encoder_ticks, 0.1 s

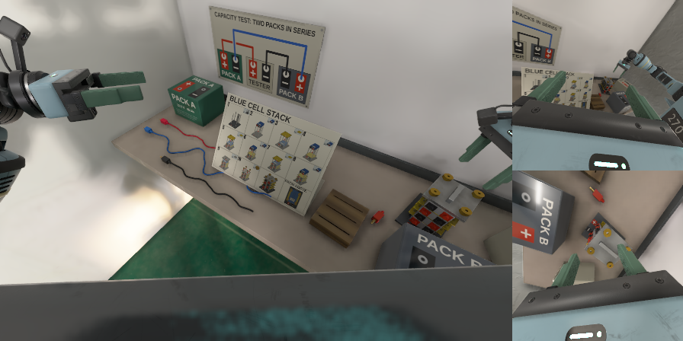R joints 93 81 -80 98 90 -94 107, 392 -517 272, 2 1 -100, 100 0 2, 70. L joints 43 46 -10 113 -66 58 -23, 455 192 455, 32 -94 -7, -92 -33 23, 110. Torso joints 514. Base. Camera 94 -3 636, 66 -2 -75, -4 -100 0
3105,2973,1140,3162,3073,980,3263,70,2540,2575,1935,3330,1293,2704,1786,110,514,0,0,2048

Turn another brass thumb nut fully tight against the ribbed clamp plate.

done
